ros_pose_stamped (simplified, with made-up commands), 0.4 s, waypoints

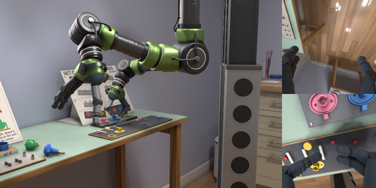R 402 -278 879, -1 -1 -100, -60 -80 1, 28, tips 0 -23 130, 12 22 131, -12 22 131. L 368 448 1057, 31 17 -93, -86 47 -20, 126, tips 0 75 145, 12 -74 147, -12 -74 147. Base. Camera 68 1386 1264, 13 -98 -16, -99 -13 0
right_pose: {position: {x: 0.4016, y: -0.2784, z: 0.8789}, orientation: {x: 0.948, y: -0.319, z: -0.001, w: 0.005}}
right_gripper: {position: 0.0278}
right_thumb: {thumb_x: 0.0000, thumb_y: -0.0229, thumb_z: 0.1297}
right_index: {index_x: 0.0115, index_y: 0.0218, index_z: 0.1308}
right_middle: {middle_x: -0.0115, middle_y: 0.0220, middle_z: 0.1310}
left_pose: {position: {x: 0.3682, y: 0.4476, z: 1.0566}, orientation: {x: -0.513, y: 0.839, z: -0.006, w: 0.180}}
left_gripper: {position: 0.1261}
left_thumb: {thumb_x: 0.0000, thumb_y: 0.0752, thumb_z: 0.1454}
left_index: {index_x: 0.0115, index_y: -0.0741, index_z: 0.1465}
left_middle: {middle_x: -0.0115, middle_y: -0.0741, middle_z: 0.1465}
base: {forward: 0.0000, left: 0.0000, turn_left: 0.000}

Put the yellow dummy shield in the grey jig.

right_pose: {position: {x: 0.3770, y: -0.1991, z: 0.8697}, orientation: {x: 0.934, y: -0.357, z: 0.002, w: 0.002}}
right_gripper: {position: 0.0277}
right_thumb: {thumb_x: 0.0000, thumb_y: -0.0236, thumb_z: 0.1297}
right_index: {index_x: 0.0115, index_y: 0.0217, index_z: 0.1309}
right_middle: {middle_x: -0.0115, middle_y: 0.0222, middle_z: 0.1310}
left_pose: {position: {x: 0.3686, y: 0.4475, z: 1.0566}, orientation: {x: -0.512, y: 0.839, z: -0.006, w: 0.181}}
